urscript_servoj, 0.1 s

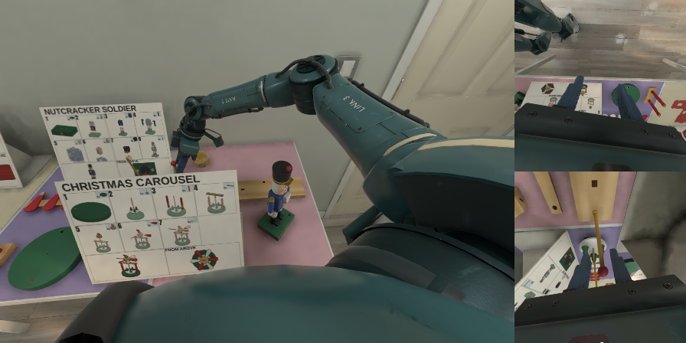R joints 91 24 -114 65 -55 47 131, 602 -81 167, 13 47 -87, -96 27 0, 32. L joints 7 102 18 131 -65 100 4, 285 338 378, 1 -1 -100, 64 76 0, 55. Torso joints 479. Base. Head -34 47. Camera 96 -44 605, 57 -38 -73, -56 -83 0
servoj([1.5936, 0.4216, -1.9945, 1.1331, -0.9635, 0.8194, 2.2945]) # right
rq_move(180) # right
servoj([0.1228, 1.7740, 0.3122, 2.2839, -1.1284, 1.7422, 0.0741]) # left
rq_move(128) # left
set_torso([0.479])
set_base([0.000, 0.000, 0.0000])
set_head([-0.5898, 0.8160])

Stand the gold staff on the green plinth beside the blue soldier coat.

servoj([1.5559, 0.3821, -1.9950, 1.0873, -0.9675, 0.8006, 2.2858]) # right
rq_move(204) # right
set_base([0.000, 0.000, -0.0003])
set_head([-0.5873, 0.8156])
